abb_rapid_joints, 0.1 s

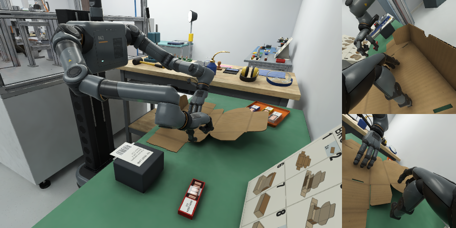R joints 51 39 -36 55 112 -53 -67, 729 -165 879, 21 38 -90, 43 79 44, 39, tips 17 9 115, 27 84 117, 6 44 75, -13 40 67. L joints 47 31 -42 79 80 -68 -47, 614 41 837, 2 -3 -100, -10 99 -3, 96, tips 17 11 121, 29 -106 123, 6 -107 125, -18 -107 121. Torso joints 639. Base. Camera 908 -785 1275, -41 79 -44, 88 47 3
T_ROB_R: MoveAbsJ [51.2,39.4,-35.8,55.5,112.3,-53.0,-67.1], vmax, fine, tool0;
T_ROB_R: g_MoveTo 38.6;
T_ROB_R: Set_thumb [17.0,8.7,115.2];
T_ROB_R: Set_index [27.1,83.9,117.2];
T_ROB_R: Set_middle [5.6,43.7,74.6];
T_ROB_R: Set_ring [-13.1,40.3,66.5];
T_ROB_L: MoveAbsJ [47.2,31.0,-42.3,79.1,80.2,-67.9,-46.8], vmax, fine, tool0;
T_ROB_L: g_MoveTo 96.0;
T_ROB_L: Set_thumb [17.3,11.1,121.5];
T_ROB_L: Set_index [29.1,-106.1,123.4];
T_ROB_L: Set_middle [5.6,-106.6,124.7];
T_ROB_L: Set_ring [-18.0,-107.0,121.1];
Set_torso [638.9];
Set_base [0.0,0.0,0.0];

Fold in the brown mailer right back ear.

T_ROB_R: MoveAbsJ [53.2,34.3,-34.5,46.0,112.0,-54.1,-72.8], vmax, fine, tool0;
T_ROB_R: Set_thumb [17.1,8.6,115.2];
T_ROB_R: Set_index [26.9,83.8,117.3];
T_ROB_R: Set_middle [5.6,44.1,74.4];
T_ROB_R: Set_ring [-13.3,40.3,66.6];
T_ROB_L: MoveAbsJ [47.8,29.9,-43.6,76.8,79.8,-68.4,-47.2], vmax, fine, tool0;
T_ROB_L: g_MoveTo 85.7;
T_ROB_L: Set_thumb [18.2,8.4,122.4];
T_ROB_L: Set_index [28.9,-105.5,123.5];
T_ROB_L: Set_middle [5.6,-103.4,126.5];
T_ROB_L: Set_ring [-17.7,-106.7,121.1];
